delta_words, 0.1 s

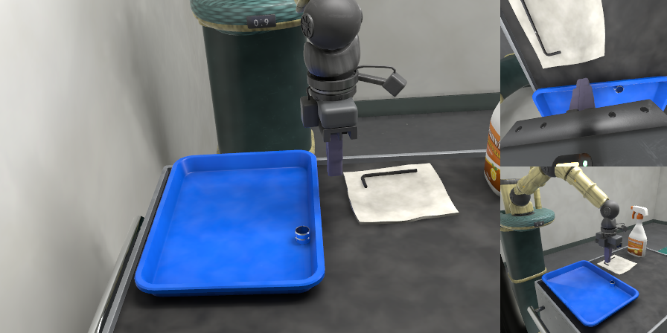R 86 448 754, 0 100 1, 5 1 -100, 0. Camera 1482, -5 50 86, 100 9 0

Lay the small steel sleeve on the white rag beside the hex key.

R left 6 down 1 near 7 tipaway 0 open 15
